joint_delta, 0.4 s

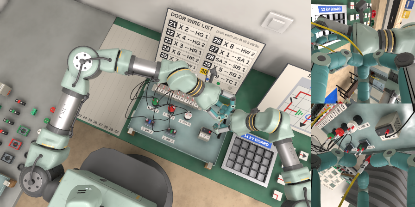R joints 95 59 -97 98 -79 85 -21, 470 -235 204, -10 58 -81, -89 -41 -18, 24, tips 0 -19 133, 17 10 132, -17 10 132. L joints 107 6 -101 87 -57 31 0, 489 -237 338, 1 -85 -53, 58 -43 69, 0, tips 0 6 134, 6 -4 134, -6 -3 134. Torso joints 389. Base. Camera 191 -98 1196, 24 11 -96, 41 -91 0

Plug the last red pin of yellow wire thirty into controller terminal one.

R500500500500500500500488t500506500i495497500m506497500 Lt500495496i494504495m507504495 B500500500
